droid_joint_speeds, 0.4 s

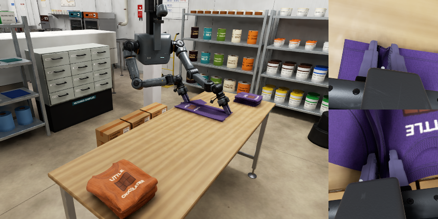R joints 29 -1 -60 92 -34 -75 68, 442 170 20, 46 29 -84, 52 -85 0, 21. L joints 47 6 -7 42 19 -58 16, 766 371 20, 49 30 -82, 52 -85 0, 20. Torso joints 409. Base. Camera 2065 -700 730, -85 34 -40, 36 93 2

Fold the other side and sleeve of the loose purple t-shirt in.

[0.00, 0.03, 0.00, 0.02, 0.00, 0.03, 0.00, 0.89, 0.01, -0.01, -0.02, -0.02, 0.02, 0.02, 0.01, 0.89, 0.000, 0.000, 0.000, 0.000]
